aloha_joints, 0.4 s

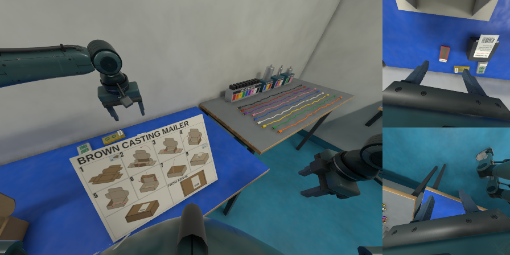R joints 110 101 -117 133 81 -76 -32, 315 -366 143, 19 10 -98, -90 41 -13, 60. L joints 116 46 -107 101 93 -84 76, 511 233 273, 25 10 -96, -40 92 0, 82. Torso joints 387. Base. Head 0 40. Camera 114 0 544, 76 0 -64, 0 -100 0
[2.020, 0.795, -1.875, 1.759, 1.617, -1.472, 1.334, 0.74, 1.927, 1.756, -2.036, 2.329, 1.421, -1.321, -0.562, 0.54, 0.387, 0.000, 0.000, 0.000, 0.005, 0.701]

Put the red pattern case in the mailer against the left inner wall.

[1.850, 0.740, -1.954, 1.576, 1.520, -1.285, 1.244, 0.74, 1.928, 1.756, -2.036, 2.329, 1.422, -1.322, -0.562, 0.54, 0.387, 0.000, 0.000, 0.000, 0.003, 0.701]
